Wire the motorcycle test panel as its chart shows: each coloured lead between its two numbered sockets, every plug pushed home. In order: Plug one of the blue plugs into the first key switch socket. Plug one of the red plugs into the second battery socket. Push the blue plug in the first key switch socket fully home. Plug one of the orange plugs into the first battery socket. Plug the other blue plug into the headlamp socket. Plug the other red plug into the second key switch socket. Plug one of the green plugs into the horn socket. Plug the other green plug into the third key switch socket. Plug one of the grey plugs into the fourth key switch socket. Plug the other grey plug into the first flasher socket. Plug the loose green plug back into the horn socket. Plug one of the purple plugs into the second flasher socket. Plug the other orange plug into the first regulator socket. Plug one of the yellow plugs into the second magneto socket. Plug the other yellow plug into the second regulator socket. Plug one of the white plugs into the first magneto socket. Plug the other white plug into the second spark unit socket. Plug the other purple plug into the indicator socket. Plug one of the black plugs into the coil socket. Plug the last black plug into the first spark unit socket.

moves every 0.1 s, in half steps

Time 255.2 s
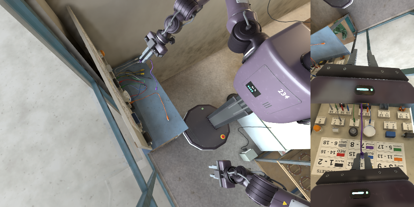C571 R476660361432565467555516418011e579613435 L565714227471596499503500400030e648638190

R460598553513506497500
R457598548515504499500
R455598546515504499500
R452596545515506499500
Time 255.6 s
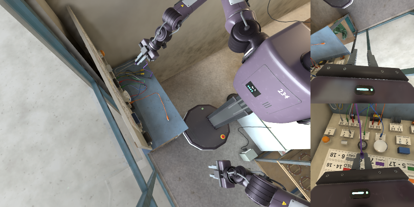C571 R466683373432570476552523418011e571613434 L565714227471596499503500400030e648638190

R442592549513504499500
R436588552511504498500
R431586553510504500500
R430584549510504500500
